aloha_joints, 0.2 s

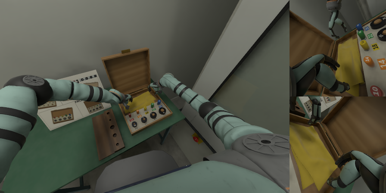R joints 39 34 -30 71 73 -64 3, 577 -214 84, 1 1 -100, 82 57 1, 42, tips 13 12 104, 18 66 106, 4 67 105. L joints 90 24 -117 82 52 -28 87, 505 -12 86, 0 0 -100, -79 61 0, 50, tips 13 -8 105, 17 -71 106, 3 -70 105. Torso joints 389. Base. Head -14 49. Camera 77 -20 657, 63 -16 -76, -25 -97 0
[1.577, 0.420, -2.044, 1.429, 0.912, -0.486, 1.515, 0.62, 0.013, -0.008, 0.105, 0.017, -0.071, 0.106, 0.003, -0.070, 0.105, 0.682, 0.598, -0.531, 1.233, 1.278, -1.122, 0.052, 0.52, 0.013, 0.012, 0.104, 0.018, 0.066, 0.106, 0.004, 0.067, 0.105, 0.389, 0.000, 0.000, 0.000, -0.248, 0.851]

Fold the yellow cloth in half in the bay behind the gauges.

[1.526, 0.411, -1.982, 1.421, 0.906, -0.656, 1.674, 0.62, 0.013, -0.008, 0.105, 0.017, -0.071, 0.106, 0.003, -0.070, 0.105, 0.695, 0.592, -0.524, 1.176, 1.397, -1.129, -0.135, 0.53, 0.013, 0.012, 0.105, 0.018, 0.067, 0.106, 0.004, 0.067, 0.105, 0.389, 0.000, 0.000, 0.000, -0.248, 0.850]
